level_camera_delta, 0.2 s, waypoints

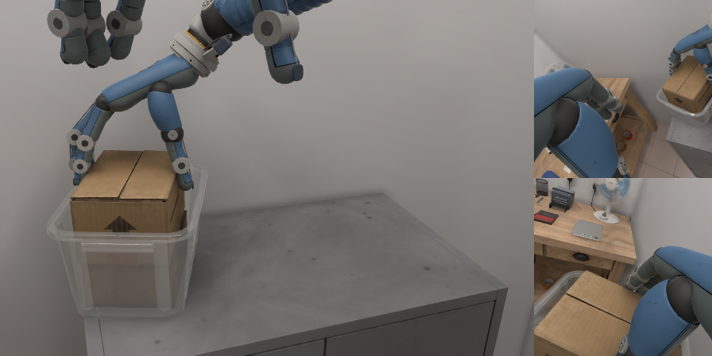R -223 378 902, -5 97 -23, -100 -7 -6, 149, tips 27 -17 196, 37 158 200, 7 157 200, -22 155 193. L -66 91 520, 0 100 0, 91 0 -42, 154, tips 26 17 196, 37 -167 198, 7 -168 200, -22 -169 194. Camera 581, 1 39 92, 100 -3 0

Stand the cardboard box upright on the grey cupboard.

R500480500500500500485t499510503i500494501m500497500r500497500 L500500500500500500500
